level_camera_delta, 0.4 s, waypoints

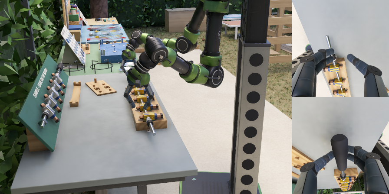R -116 639 2164, 6 93 -36, 99 0 16, 26, tips 0 -21 144, 12 22 146, -12 22 146. L -40 528 1339, 0 100 0, -99 0 12, 32, tips 0 25 145, 12 -24 147, -12 -24 147. Base. Camera 1514, -1 35 94, 100 3 0

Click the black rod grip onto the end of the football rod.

R502504488500500500485t500529487i500475490m500474489 L500500501500500500499t500500500i500500500m500500500 B500500500
